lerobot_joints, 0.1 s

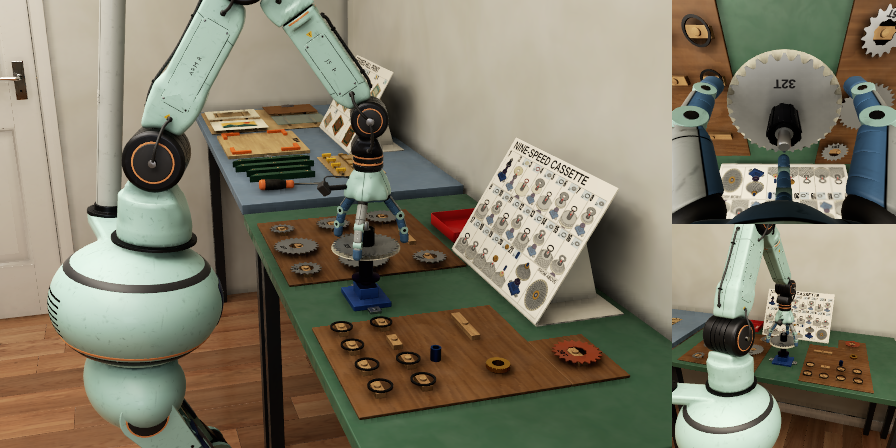R joints 22 17 123 4 35 -75, 355 -147 126, -2 0 -100, 64 77 -1, 142, tips 0 -80 147, 69 39 147, -69 39 147. Torso joints 291. Base. Camera -362 -1550 718, 40 86 -33, 91 -42 -1
{"j1.pos": 21.7, "j2.pos": 16.7, "j3.pos": 122.6, "j4.pos": 3.8, "j5.pos": 35.4, "j6.pos": -74.8, "grip.pos": 100, "thumb_x.pos": 0.0, "thumb_y.pos": -79.5, "thumb_z.pos": 146.8, "index_x.pos": 68.6, "index_y.pos": 39.3, "index_z.pos": 146.8, "middle_x.pos": -68.9, "middle_y.pos": 39.4, "middle_z.pos": 146.6, "t1.pos": 290.9, "forward.pos": 0.0, "left.pos": 0.0, "turn_left.pos": 0.0}

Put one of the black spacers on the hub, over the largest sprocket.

{"j1.pos": 21.8, "j2.pos": 16.0, "j3.pos": 122.7, "j4.pos": 4.1, "j5.pos": 35.8, "j6.pos": -75.1, "grip.pos": 100, "thumb_x.pos": 0.0, "thumb_y.pos": -79.4, "thumb_z.pos": 146.9, "index_x.pos": 68.4, "index_y.pos": 39.4, "index_z.pos": 146.9, "middle_x.pos": -68.8, "middle_y.pos": 39.5, "middle_z.pos": 146.7, "t1.pos": 291.0, "forward.pos": 0.0, "left.pos": 0.0, "turn_left.pos": 0.0}
